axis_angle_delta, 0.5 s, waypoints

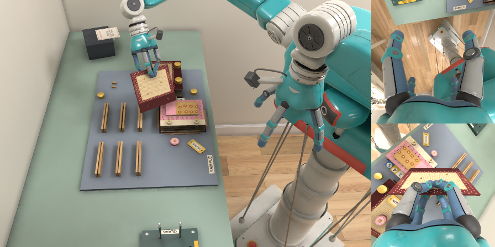R 323 -533 178, 16 62 -77, 84 -49 -22, 2, tips 0 -7 124, 7 0 123, 0 9 124, -9 0 124. L 352 -36 396, 0 0 -100, 0 -100 0, 126, tips 0 73 123, 73 0 123, 0 -73 123, -73 0 123. Base. Camera 797 151 883, -45 -48 -75, -76 65 3

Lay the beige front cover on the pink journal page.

right position: -6.7 1.8 -0.8; rotation: 0.69 0.10 -0.71 33.5; gripper: 0.0; thumb: 0.0 1.2 -0.7; index: -1.4 -0.2 -0.8; middle: -0.1 -1.4 -0.8; ring: 1.5 -0.2 -0.8
left position: 0.0 0.0 0.0
base: 0.0 0.0 0.0
